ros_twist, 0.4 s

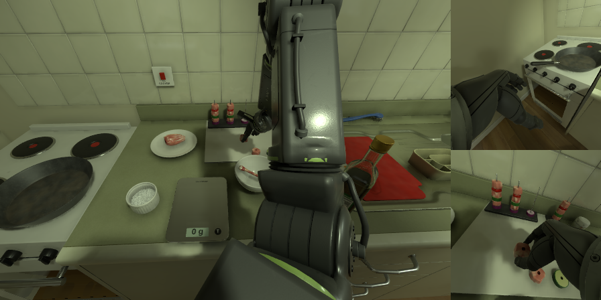R 341 -604 81, 39 12 -91, 29 -96 -1, 16, tips 13 19 104, 12 57 105, 5 37 59, -8 34 52, -17 33 47. L 459 295 211, 9 -46 -88, -98 -18 0, 72, tips 13 3 104, 18 -82 105, 4 -82 105, -11 -82 102, -23 -83 89. Base. Head -58 40. Camera 97 -71 498, 41 -65 -64, -85 -53 0

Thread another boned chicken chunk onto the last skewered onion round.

right_twist: {linear: {x: 0.083, y: -0.174, z: 0.107}, angular: {x: -0.01, y: 0.00, z: -0.61}}
right_gripper: {position: 0.001}
right_thumb: {thumb_x: 0.000, thumb_y: 0.000, thumb_z: 0.000}
right_index: {index_x: 0.000, index_y: 0.000, index_z: 0.000}
right_middle: {middle_x: 0.000, middle_y: 0.000, middle_z: -0.008}
right_ring: {ring_x: 0.000, ring_y: 0.000, ring_z: -0.006}
right_little: {little_x: -0.001, little_y: 0.000, little_z: -0.004}
left_twist: {linear: {x: 0.001, y: -0.001, z: 0.000}, angular: {x: 0.00, y: 0.00, z: 0.00}}
left_gripper: {position: 0.072}
left_thumb: {thumb_x: 0.000, thumb_y: 0.000, thumb_z: 0.000}
left_index: {index_x: 0.000, index_y: 0.000, index_z: 0.000}
left_middle: {middle_x: 0.000, middle_y: 0.000, middle_z: 0.000}
left_ring: {ring_x: 0.000, ring_y: 0.000, ring_z: 0.000}
left_little: {little_x: 0.000, little_y: 0.000, little_z: 0.000}
cmd_vel: {linear: {x: 0.000, y: 0.000}, angular: {z: 0.000}}
head: {pan: 0.00, tilt: 0.00}
